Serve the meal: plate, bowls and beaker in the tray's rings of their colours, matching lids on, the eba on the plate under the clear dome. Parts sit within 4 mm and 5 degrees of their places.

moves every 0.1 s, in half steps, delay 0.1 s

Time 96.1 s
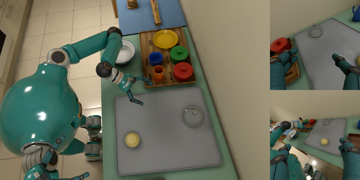C562 R430658269561550561553531421126t500425646i512574647m488574647e411690192 L491704348574564478458519411092t500555645i512446646m488446647e453689432

L444508409498514506500
L446510410496514505500e532482420
L446516410496514505500e527460420
L448522410498512506500e523464419
L451528418500512506500e516492421
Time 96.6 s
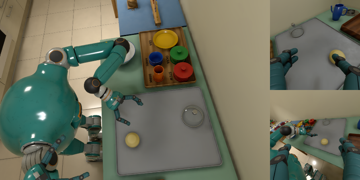C562 R430658269561550561553531421126t500425646i512574647m488574647e411690192 L475707320567567468446514417092t500555645i512446646m488446647e465684404

L459530427499512504500
L471536445499508504500
L485538460499506504500
L498534476
L507526488
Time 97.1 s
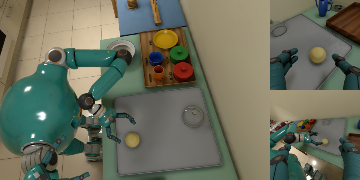C562 R430658269561550561553531421126t500425646i512574647m488574647e411690192 L467717305562569462439512421092t500555645i512446646m488446647e465689391

L506514496
hold
hold
hold
L503510497
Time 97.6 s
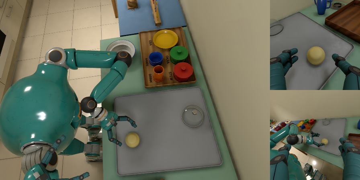C562 R430658269561550561553531421126t500425646i512574647m488574647e411690192 L468719304562569462439512422092t500555645i512446646m488446647e465690391

L508520495
L514532490
L519540488
L517542489
L514534490t500493500i500505500m500504500
